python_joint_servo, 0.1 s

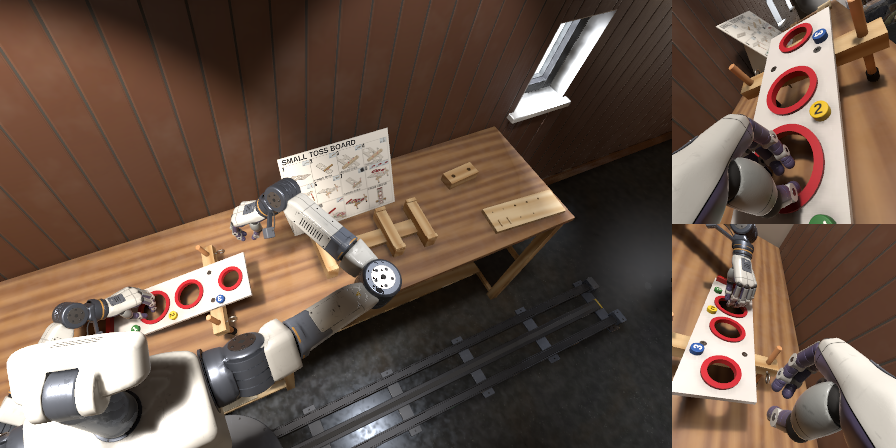R joints 48 79 -41 109 106 -69 -35, 468 -334 300, 0 0 -100, 50 87 0, 15, tips 15 32 125, 23 61 125, 6 62 126, -10 40 66, -21 39 59. L joints 23 27 -42 96 72 -56 -38, 470 17 64, -5 -29 -96, -33 91 -26, 14, tips 15 -33 125, 21 -61 125, 4 -62 126, -12 -62 122, -28 -64 109. Torso joints 781. Base. Camera -194 -238 1362, 48 -27 -84, -41 -91 6
right.servo_j([0.841, 1.373, -0.708, 1.905, 1.856, -1.210, -0.616])
right.gripper.move(0.015)
right.move_thumb(0.015, 0.032, 0.125)
right.move_index(0.023, 0.061, 0.125)
right.move_middle(0.006, 0.062, 0.126)
right.move_ring(-0.010, 0.040, 0.066)
right.move_little(-0.021, 0.039, 0.059)
left.servo_j([0.410, 0.476, -0.728, 1.674, 1.264, -0.983, -0.668])
left.gripper.move(0.014)
left.move_thumb(0.015, -0.033, 0.125)
left.move_index(0.021, -0.061, 0.125)
left.move_middle(0.004, -0.062, 0.126)
left.move_ring(-0.012, -0.062, 0.122)
left.move_little(-0.028, -0.064, 0.109)
torso.move(0.781)
base.move(0.000, 0.000, 0.000)

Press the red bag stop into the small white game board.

right.servo_j([0.841, 1.372, -0.708, 1.904, 1.855, -1.212, -0.617])
right.move_middle(0.007, 0.062, 0.126)
left.servo_j([0.400, 0.502, -0.714, 1.680, 1.292, -0.990, -0.689])
left.gripper.move(0.020)
left.move_thumb(0.014, -0.027, 0.125)
left.move_middle(0.003, -0.062, 0.125)
